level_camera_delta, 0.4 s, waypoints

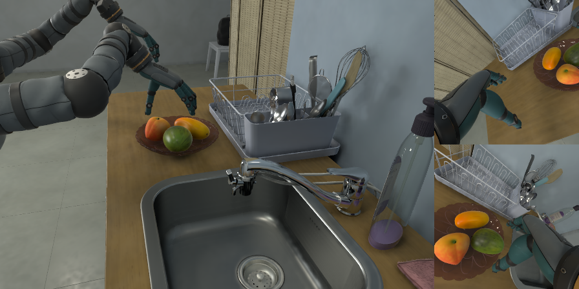R -119 326 797, 3 100 2, 99 -3 14, 96, tips 15 -11 123, 21 103 125, 4 104 125, -13 105 121, -28 103 103. L -254 256 1057, 0 100 0, -96 0 -28, 96, tips 15 12 123, 21 -106 124, 4 -106 125, -13 -107 122, -28 -104 102. Camera 615, 1 47 88, 100 -2 0

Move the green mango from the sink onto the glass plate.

R477454476500500500500t500499500i500502499m500500500r500500500l500500500 L500500500500500500500
